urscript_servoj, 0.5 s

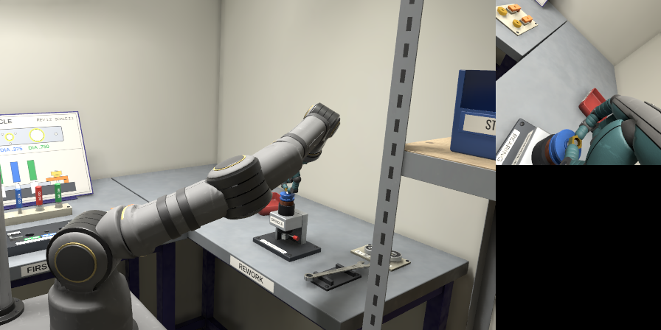R joints 40 66 91 63 -41 77 -49, 565 79 143, 0 -1 -100, 27 96 -1, 3, tips 16 27 91, 15 49 91, 6 37 53. Torso joints 527. Base. Camera -156 -685 466, 60 77 -24, 80 -60 4
servoj([0.7018, 1.1483, 1.5949, 1.1037, -0.7200, 1.3478, -0.8623])
rq_move(245)
set_thumb([0.016, 0.027, 0.091])
set_index([0.015, 0.049, 0.091])
set_middle([0.006, 0.037, 0.053])
set_torso([0.527])
set_base([0.000, 0.000, 0.0000])

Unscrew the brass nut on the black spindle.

servoj([0.9159, 0.7551, 1.4342, 1.5672, -0.8392, 0.8459, 0.1463])
rq_move(227)
set_thumb([0.015, 0.024, 0.091])
set_index([0.015, 0.054, 0.091])
set_middle([0.005, 0.037, 0.053])
set_base([0.000, 0.000, -0.0002])
